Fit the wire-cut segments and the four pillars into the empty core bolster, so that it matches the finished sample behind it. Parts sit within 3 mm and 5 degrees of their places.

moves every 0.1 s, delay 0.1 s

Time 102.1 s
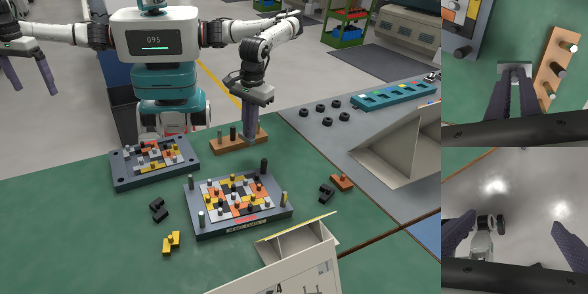C539 R346611462500600500403499525128e306575516 L517634432501600500438501579013e557570495

L453489509500535501500
L453489509500535500500e482490484
L453490509501535500500e480489484
L453490509500535500500e478492483
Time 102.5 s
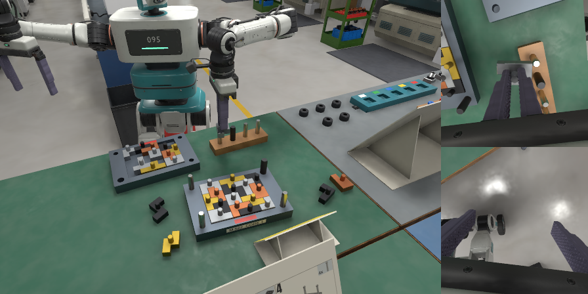C539 R346611462499600500403499525128e306575516 L496630436501600500488500599013e550567488

L453492509500535501500e477494483
L453493509500535501500e475493483
L453494509500535500500
L453496509500535500500
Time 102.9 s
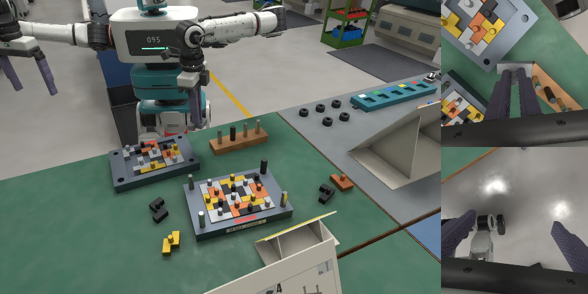C539 R347611462499600500403499525128e306575516 L476627440501600500540500591013e538564480

L453499508500535501500
L455504508500534501500
L461517508500530500500e472506485
L469528506500523500500e478511487
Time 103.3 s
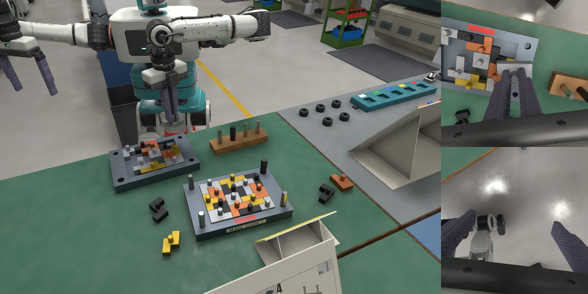C539 R346611462499600500403499525128e306575516 L458628443500600500577500564013e528565474

L482530503500513501500e490513492
L495525501e498511496
L501513501
L501503500
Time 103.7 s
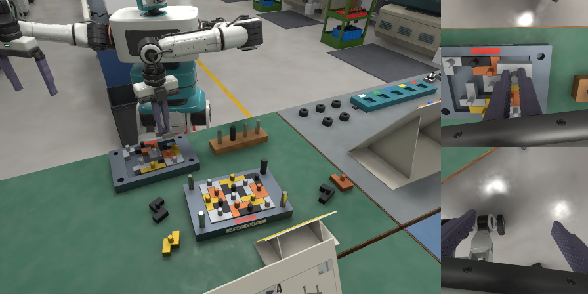C539 R346611462500600500403499525128e306575516 L452641444500600500586500550013e522570470

hold
hold
L501509500
L501518500500499500500
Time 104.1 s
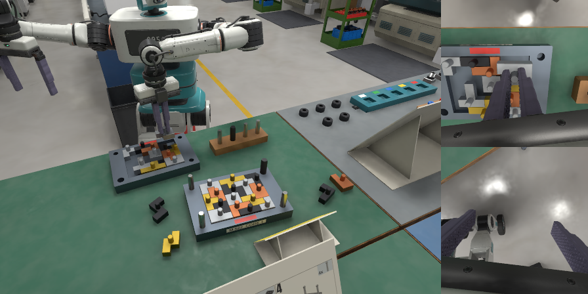C539 R346611462500600500403500525128e306575516 L452642444500600500586500551013e523571470

L500517501
L500511500
L500509501
L500509500
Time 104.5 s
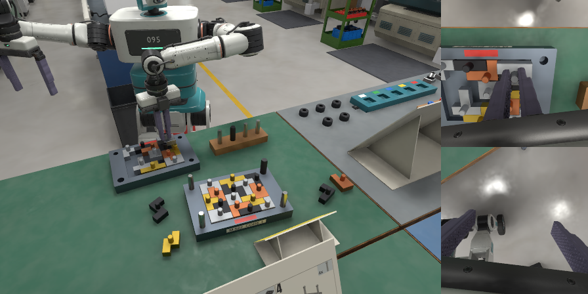C539 R346611462500600500403500525128e306575516 L452649444500600500586500551013e523575469

L500509500
L500508500
L500504500
hold
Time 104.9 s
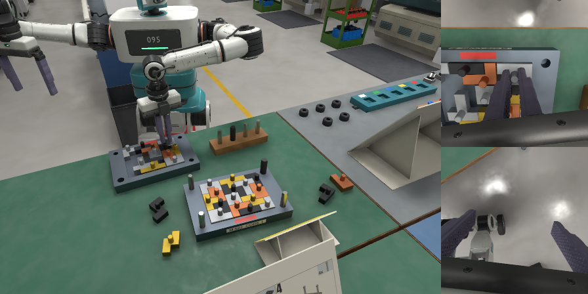C539 R346611462500600500403499525128e306575516 L452652444500600500586500551013e523576469

L500500500
hold
L500501500500500500510
L500501500500500500509
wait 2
L500499500
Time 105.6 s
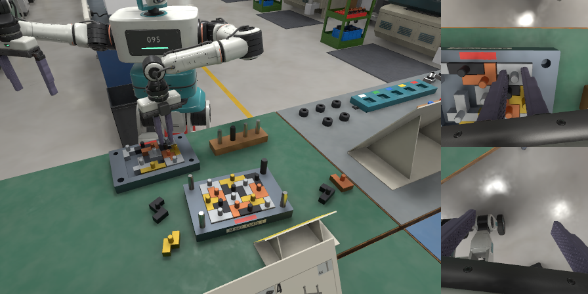C539 R346611462500600500403499525128e306575516 L452653444500600500586500551023e523577469

L500491500
L500483500500500500512e499489502
L500475500e499485503
L500469500e500485504
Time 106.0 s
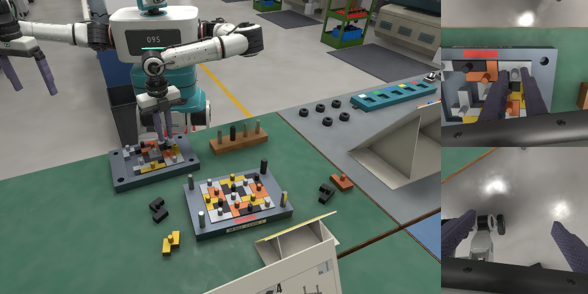C539 R346611462500600500403500525128e306575516 L452646444500600500586500551022e523573470

L500461500e499482505
L500456500e498480506
L500464501
L500477501
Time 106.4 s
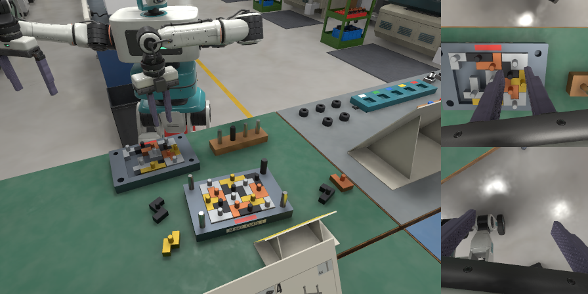C539 R346611462500600500403499525128e306575516 L452630444500600500586501551034e522567471

L500489500
hold
hold
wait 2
B502500499
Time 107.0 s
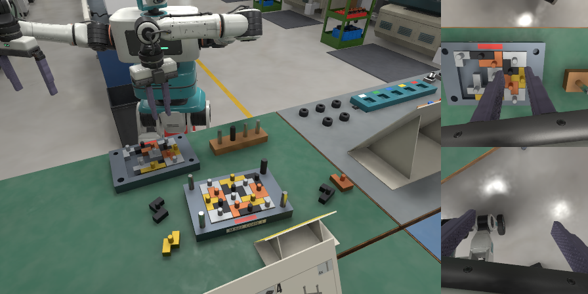C539 R346611462500600500403499525128e306575516 L452626445500600500586500551034e522564472

B510500489
L500500499 B525499473
R499501499 B538499458
B543498453
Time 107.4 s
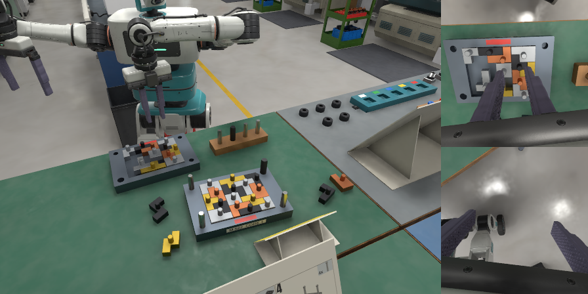C539 R340611460499600500405499532128e303575517 L444626434500600500589500545034e515564457

B537499459
B523499475
hold
R501499501
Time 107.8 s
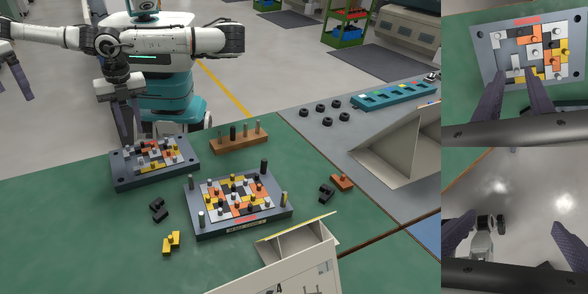C539 R332611457500600501408500540128e300575517 L433626422500600500593500537034e506564439

hold
hold
hold
hold
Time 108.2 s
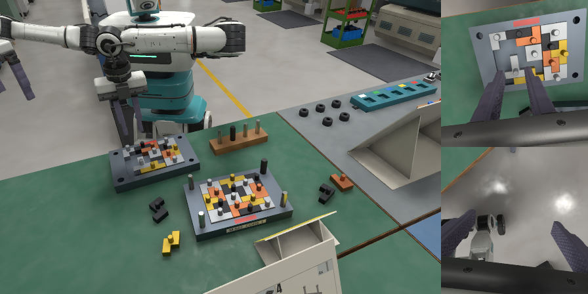C539 R332611457500600500408500539128e300575517 L433626424500600500593500538034e507564440

hold
L504496492499500500500
L508494482498500499500
L515497468497500499500
L520503455496500498500
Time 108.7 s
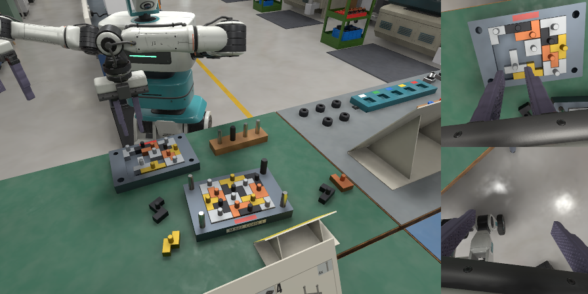C539 R332611457500600500408499539128e300575517 L436624418500600498593500537034e508564440

L524509448495500498500e504505499
L524512447494500498500
L524513446494500498500
L524515446494500497500
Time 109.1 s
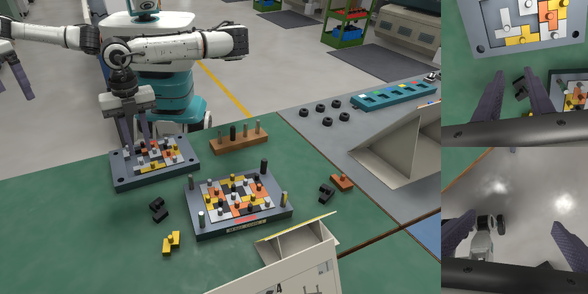C539 R332611457500600500408500539128e300575517 L446628396503600491593500538034e508568439

L524516446494500497500
L523517447493500498500e491511495
L523519447493500498500e488512495
L522520447494500498500e481515495
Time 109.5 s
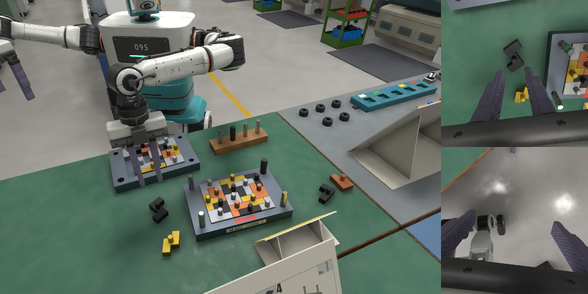C539 R332611457500600500408499539128e300575517 L456635375507599485593500538034e506572437

L522523450494500498500
L519523455494501498500
L514521467495501498500
L507517480
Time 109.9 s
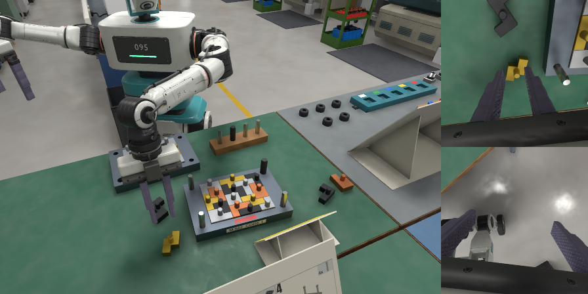C539 R332611457500600500408499539128e300575517 L466645352510597477593500537034e493582435

L502510490
L500503496498500500500
hold
hold
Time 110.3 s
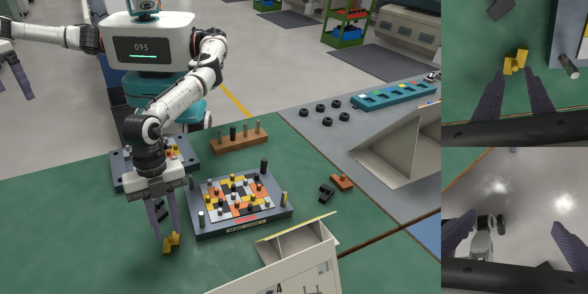C539 R332611457500600500408499539128e300575517 L468649349510596474593500537034e491584435

L500509500500499500500
L502518499
L501519500
L500512500500500500466
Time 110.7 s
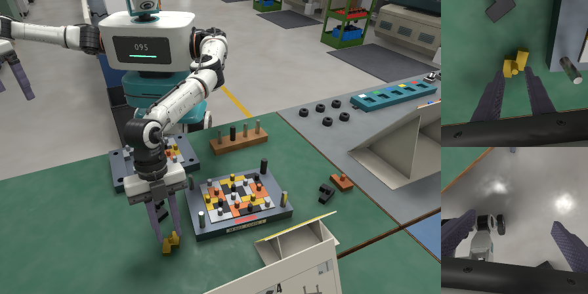C539 R332611457500600500408499539128e300575517 L468654348510596475592500538034e492587434

L500506500
hold
hold
hold
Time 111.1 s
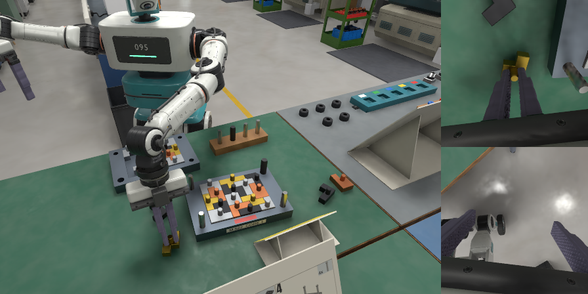C539 R332611457500600500408499539128e300575517 L468656348510596474592500538013e491588434

hold
L500498500
L499490502500501500500
L497480506500504500500
L492476516500508500500e527479503
L487477527500512500500
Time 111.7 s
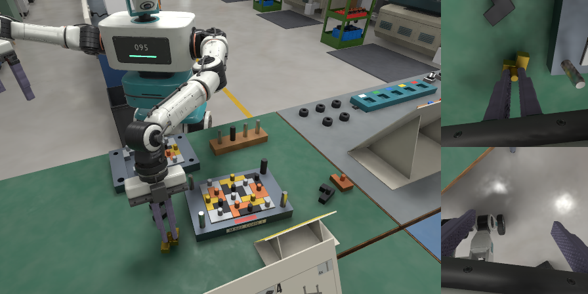C539 R332611457500600500408500539128e300575517 L467651350509596474594500534013e498583435

L485479534500514500500
L480480543501518501500
L475482552501523500500
L473485557501525500500e529486511
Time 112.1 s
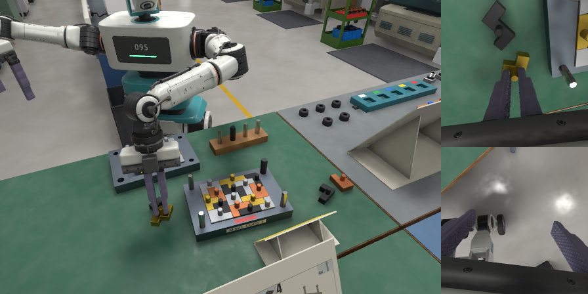C539 R332611457500600501408500539128e300575517 L459642367503596472599500510013e514576438

L472487559501526500500e522487510
L471490561501526500500e517491508
L470492561501527500500e512494506
L471495561501527500500e507495504
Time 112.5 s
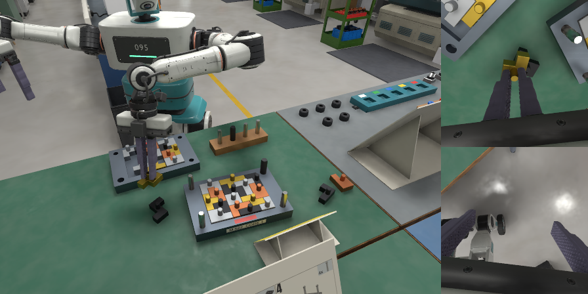C539 R332611457500600500408500539128e300575517 L447637393492596473596500471013e522571442

L471496561501527500500e502496502
L471499561501526500500e497496500
L473503557501525500500
L479508544501519500500
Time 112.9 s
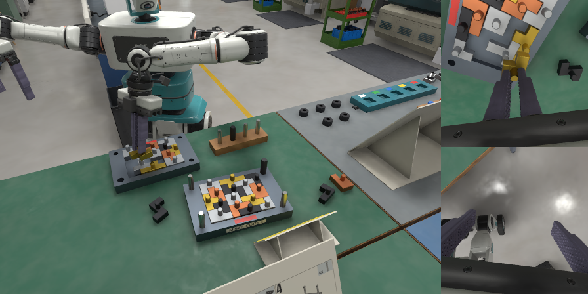C539 R332611457500600501408499539128e300575517 L435637419483596478577499437013e521570442

L486510528501512501500
L493507514501506501500
hold
hold
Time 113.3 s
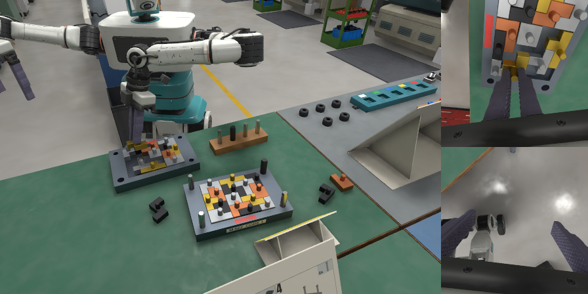C539 R332611457500600500408499539128e300575517 L430640430479596482566500425013e519571441

hold
L499510500
L499519500
L500519500
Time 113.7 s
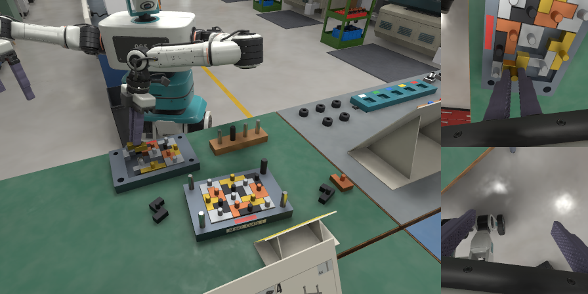C539 R332611457500600500408499539128e300575517 L430644430479596482566500425013e519574440

L500512500
L501509500
L500509500
L500509500e497502499
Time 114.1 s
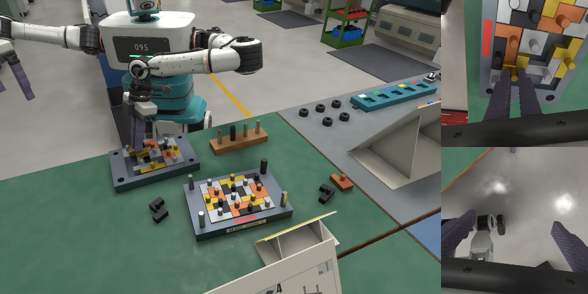C539 R332611457500600500408500539128e300575517 L430649430479596482566500425013e519576440

L500508500e497502499
L500505500e500500500
hold
hold
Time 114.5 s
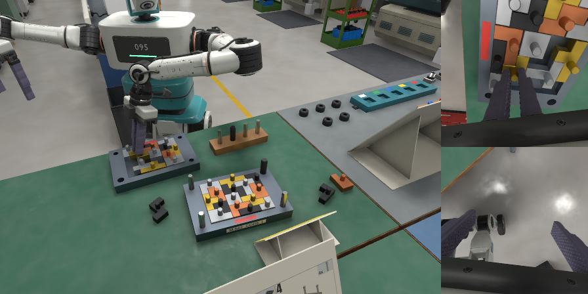C539 R332611457500600500408499539128e300575517 L430652430479596482566500425013e518576439

hold
L500502500500500500510
hold
hold
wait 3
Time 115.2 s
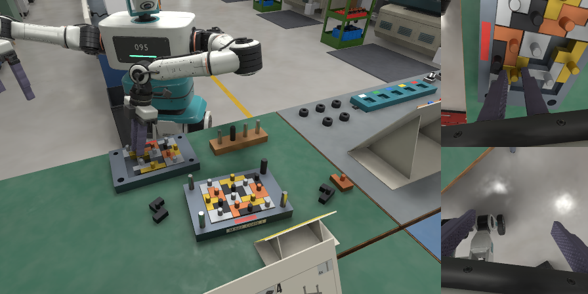C539 R332611457500600500408500539128e300575517 L430652430479596482566500425023e518576439

L500495501
L500486501
L506479498500497500511
L515479495500492499500
